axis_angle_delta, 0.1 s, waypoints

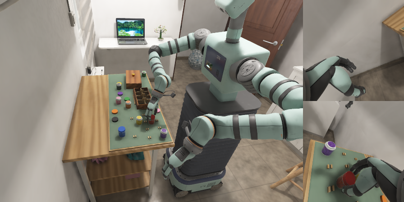R 431 56 61, 0 2 -100, 76 65 1, 44, tips 13 10 104, 21 66 105, 5 67 105. L 442 438 146, 0 -1 -100, -90 -43 0, 50, tips 12 -8 104, 20 -70 105, 5 -70 105. Base. Camera 617 729 695, -20 -77 -60, -98 21 6

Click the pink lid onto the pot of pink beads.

right position: -0.1 -0.1 1.4; gripper: 5.1; thumb: -0.1 -0.3 0.0; index: -0.1 0.5 0.0; middle: 0.0 0.4 0.0
left position: 0.0 0.0 0.0; rotation: 0.52 0.38 -0.77 0.6; gripper: 5.1; thumb: 0.0 0.0 0.0; index: 0.0 0.0 0.0; middle: 0.0 -0.1 0.0
base: 0.1 0.1 0.0
